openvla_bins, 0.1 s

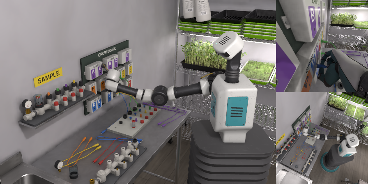R -181 -26 1968, -46 60 66, 62 -32 71, 1, tips 17 34 107, 21 56 108, 6 45 63, -11 44 56, -23 42 51. Base. Camera 975, 0 -92 -40

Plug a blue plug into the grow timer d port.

128 127 127 128 128 128 0 129 130 127 129 127 127 128 128 128 128 128 128 128 128 128 128 128 128
